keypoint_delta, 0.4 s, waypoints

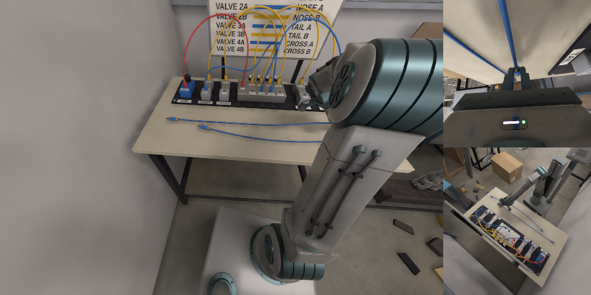R 465 413 444, 64 77 -4, 12 -4 99, 13. Base. Camera 453, 0 79 61, 100 0 0

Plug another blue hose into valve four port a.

R510395505441538540450531509 B500500500
